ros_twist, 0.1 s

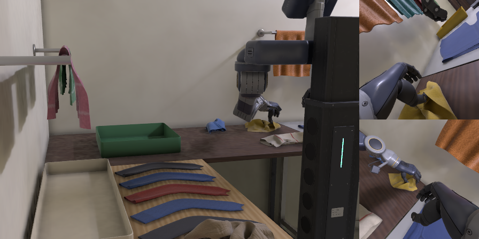R 542 -330 142, 9 26 -96, 92 34 18, 40, tips 15 19 124, 21 74 126, 4 74 126, -13 75 122, -28 77 109. L 698 -216 58, 42 -35 -84, -45 73 -52, 44, tips 15 -17 125, 21 -77 125, 4 -77 125, -13 -77 121, -27 -78 109. Base. Camera -1263 833 468, 95 -25 -19, -25 -97 0

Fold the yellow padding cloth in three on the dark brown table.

right_twist: {linear: {x: 0.000, y: 0.000, z: 0.000}, angular: {x: 0.00, y: 0.00, z: 0.00}}
right_gripper: {position: 0.040}
right_thumb: {thumb_x: 0.000, thumb_y: 0.000, thumb_z: 0.000}
right_index: {index_x: 0.000, index_y: 0.000, index_z: 0.000}
right_middle: {middle_x: 0.000, middle_y: 0.000, middle_z: 0.000}
right_ring: {ring_x: 0.000, ring_y: 0.000, ring_z: 0.000}
right_little: {little_x: 0.000, little_y: 0.000, little_z: 0.000}
left_twist: {linear: {x: 0.002, y: 0.002, z: -0.017}, angular: {x: 0.00, y: 0.00, z: 0.00}}
left_gripper: {position: 0.034}
left_thumb: {thumb_x: 0.000, thumb_y: -0.010, thumb_z: 0.000}
left_index: {index_x: 0.000, index_y: 0.000, index_z: 0.000}
left_middle: {middle_x: 0.000, middle_y: 0.010, middle_z: 0.000}
left_ring: {ring_x: 0.000, ring_y: 0.010, ring_z: 0.000}
left_little: {little_x: 0.000, little_y: 0.000, little_z: 0.000}
cmd_vel: {linear: {x: 0.000, y: 0.000}, angular: {z: 0.00}}
